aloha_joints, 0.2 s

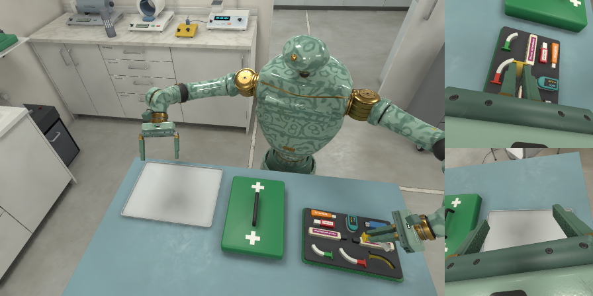R joints 69 70 -27 101 -119 83 -26, 612 -393 241, 70 32 -64, 42 -91 0, 110. L joints 103 67 -90 77 -68 86 -102, 583 342 132, 16 -74 -65, -98 -20 -1, 11. Torso joints 203. Base. Camera 1100 92 931, -63 -30 -72, -39 92 -4
[1.806, 1.163, -1.576, 1.337, -1.186, 1.505, -1.781, 0.10, 1.213, 1.220, -0.478, 1.758, -2.075, 1.447, -0.459, 1.00, 0.203, 0.000, 0.000, 0.000]

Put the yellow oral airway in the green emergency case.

[1.754, 1.141, -1.595, 1.155, -1.198, 1.625, -1.994, 0.00, 1.214, 1.219, -0.479, 1.757, -2.076, 1.447, -0.460, 1.00, 0.203, 0.000, 0.000, 0.000]
